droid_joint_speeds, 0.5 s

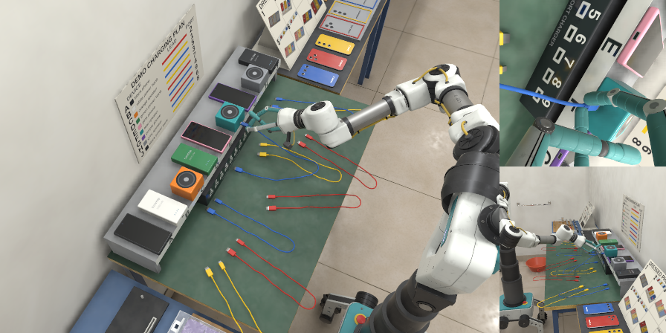R joints 37 64 -68 111 3 -45 78, 674 -324 123, 82 1 -57, 57 0 82, 33, tips 0 53 154, 13 0 199, -2 -1 197. Torso joints 433. Base. Camera 223 572 1385, 25 -49 -83, -90 -44 -1

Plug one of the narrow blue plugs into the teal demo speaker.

[0.02, -0.02, 0.00, -0.02, 0.02, 0.00, -0.02, 0.82, 0.000, 0.000, 0.000, 0.000, 0.000, 0.000, 0.000, 0.000, 0.000, 0.000, 0.000, 0.000, 0.000]
